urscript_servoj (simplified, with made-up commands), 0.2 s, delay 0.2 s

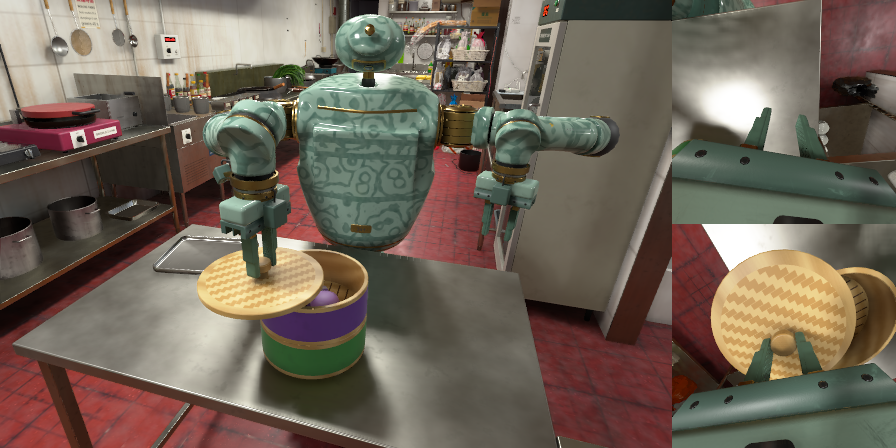R joints 104 10 -77 43 128 -128 10, 649 -136 225, -1 1 -100, -93 38 1, 32. L joints 104 71 -85 129 137 -119 69, 386 300 187, -1 0 -100, 49 87 -1, 36. Torso joints 273. Base. Camera 1191 44 554, -90 -10 -42, -12 99 1
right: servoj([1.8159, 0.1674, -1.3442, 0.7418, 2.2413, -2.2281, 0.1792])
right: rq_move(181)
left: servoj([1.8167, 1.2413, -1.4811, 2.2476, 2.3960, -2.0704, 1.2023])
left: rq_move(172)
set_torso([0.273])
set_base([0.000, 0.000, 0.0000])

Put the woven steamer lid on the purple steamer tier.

right: servoj([1.8404, 0.0153, -1.3284, 0.5153, 2.1860, -2.2025, 0.0884])
right: rq_move(254)
left: servoj([1.8163, 1.2414, -1.4807, 2.2478, 2.3960, -2.0692, 1.2019])
set_base([0.000, 0.000, 0.0004])
